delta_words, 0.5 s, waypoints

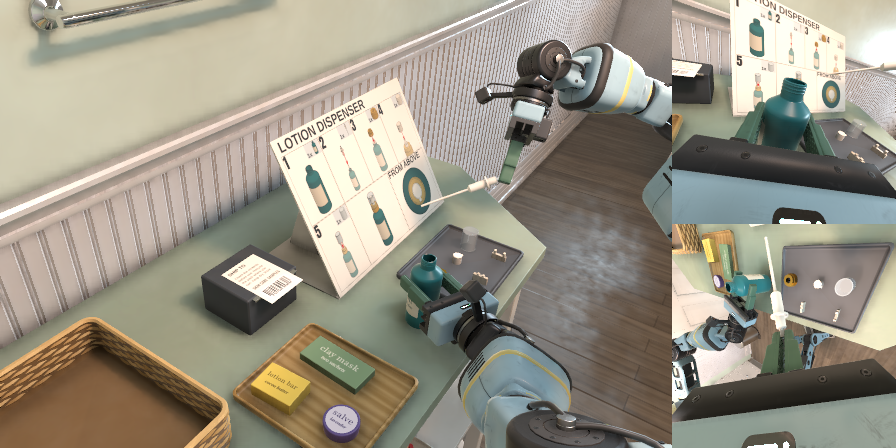R 310 466 874, -29 82 -49, 23 56 79, 4. L 155 581 727, -48 -1 88, 88 -1 48, 50. Base. Camera 664, 1 55 84, 100 -2 0

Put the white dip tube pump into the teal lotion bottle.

R left 35 up 50 near 29 tipnear 11 cw 26 tipright 17 close 4 L down 1 tipaway 0 close 10
